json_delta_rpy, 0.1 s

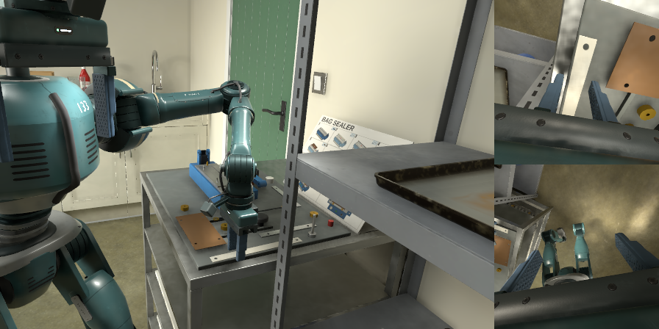R 378 -173 384, 0 0 -100, 0 -100 0, 110. L 390 237 24, 0 1 -100, -80 60 0, 39. Base. Camera 714 -406 481, -41 86 -31, 89 45 5

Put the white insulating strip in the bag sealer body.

{"left": {"grip": 0.00}}
